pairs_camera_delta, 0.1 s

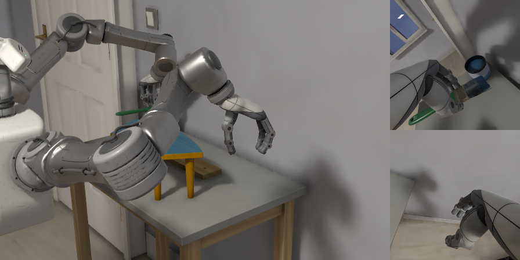R 123 41 1300, 2 94 34, 98 -9 17, 53, tips 13 16 134, 25 85 136, 7 86 135, -11 86 131. L -157 -92 2040, 0 93 38, 63 30 -72, 31, tips 14 -25 134, 25 -72 135, 7 -71 135, -11 -47 60. Base. Camera 745, -2 -94 -34

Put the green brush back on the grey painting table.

R: position x=+0 y=+0 z=+0 grip=+1 thumb thumb_x=+0 thumb_y=+0 thumb_z=+0 index index_x=+0 index_y=+0 index_z=+0 middle middle_x=+0 middle_y=+0 middle_z=+0 ring ring_x=+0 ring_y=+0 ring_z=+0 | L: position x=+23 y=+17 z=+39 rotation rx=+1.0 ry=-4.1 rz=-6.5 grip=-15 thumb thumb_x=-1 thumb_y=-43 thumb_z=-17 index index_x=-3 index_y=+23 index_z=-9 middle middle_x=-1 middle_y=+19 middle_z=-8 ring ring_x=+0 ring_y=+0 ring_z=+0 | base forward=+0 left=+0 turn_left=+0.0
